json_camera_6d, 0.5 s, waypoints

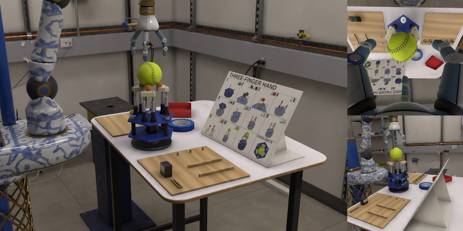R -100 -240 1625, 0 95 31, 5 -31 95, 128, tips 0 -74 147, 61 36 147, -61 36 147. Base. Camera 650, -1 -95 -31
{"arm": {"position": [-0.100, -0.240, 1.625], "rotation": [-0.999, -0.020, 0.051, 0.054, -0.311, 0.949], "gripper": 0.128, "thumb": [0.000, -0.074, 0.147], "index": [0.061, 0.036, 0.147], "middle": [-0.061, 0.036, 0.147]}, "base": [0.000, 0.000, 0.000]}

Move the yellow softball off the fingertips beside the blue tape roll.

{"arm": {"position": [-0.095, -0.236, 1.620], "rotation": [-0.998, -0.017, 0.063, 0.065, -0.303, 0.951], "gripper": 0.124, "thumb": [0.000, -0.071, 0.147], "index": [0.061, 0.035, 0.146], "middle": [-0.061, 0.035, 0.146]}, "base": [0.000, 0.000, 0.000]}
